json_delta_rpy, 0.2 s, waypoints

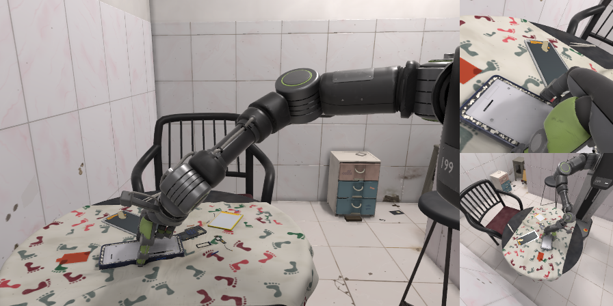R 625 -166 19, 36 12 -92, 33 -94 1, 49, tips 15 8 113, 17 96 110, 7 50 61, -12 48 55, -26 46 51. Camera 399 429 383, 6 -96 -26, -100 -6 -1

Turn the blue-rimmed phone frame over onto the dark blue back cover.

{"arm": {"position": {"x": -1.7, "y": 6.1, "z": 0.9}, "grip": 0.41, "thumb": {"thumb_x": 1.7, "thumb_y": 26.0, "thumb_z": -3.0}, "index": {"index_x": 1.0, "index_y": -20.9, "index_z": 3.0}, "middle": {"middle_x": 0.0, "middle_y": 0.0, "middle_z": -0.1}, "ring": {"ring_x": 0.0, "ring_y": 0.1, "ring_z": 0.0}, "little": {"little_x": 0.1, "little_y": 0.0, "little_z": 0.1}}}
